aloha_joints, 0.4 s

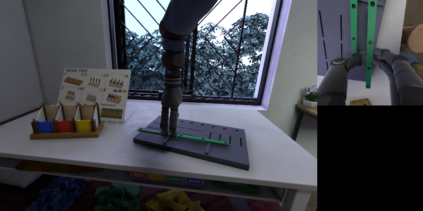R joints 103 60 -124 105 -67 0 -51, 696 -471 77, 1 -1 -100, -100 -8 -1, 14, tips 0 -20 177, 15 17 178, -15 17 178. Torso joints 729. Base. Camera 147 -626 367, 89 34 -31, 36 -93 1
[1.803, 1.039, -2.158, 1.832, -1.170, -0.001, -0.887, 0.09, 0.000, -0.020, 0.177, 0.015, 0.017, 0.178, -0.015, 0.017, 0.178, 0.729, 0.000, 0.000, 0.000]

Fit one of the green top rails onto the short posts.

[1.819, 0.934, -2.132, 1.951, -1.187, -0.005, -0.753, 0.00, 0.000, -0.014, 0.175, 0.015, 0.011, 0.177, -0.015, 0.013, 0.176, 0.727, 0.000, 0.000, 0.000]
